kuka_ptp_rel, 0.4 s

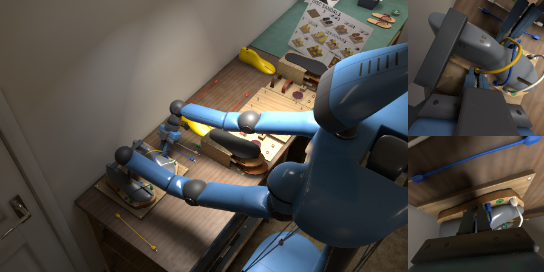R joints -16 64 27 31 -82 -70, 717 88 875, 1 53 -85, -99 9 4, 11. L joints 8 55 46 30 -96 -79, 742 194 875, 13 -48 -87, -97 -25 0, 11. Torso joints 554. Base. Camera -118 911 2285, 40 -54 -75, -80 -60 0

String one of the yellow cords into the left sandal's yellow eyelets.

R: PTP_REL {A1 0.00, A2 0.01, A3 -0.08, A4 -0.08, A5 0.17, A6 -0.08}
R: GRIP(25.6)
L: PTP_REL {A1 -0.05, A2 0.01, A3 -0.08, A4 0.01, A5 -0.07, A6 -0.04}
L: GRIP(25.5)
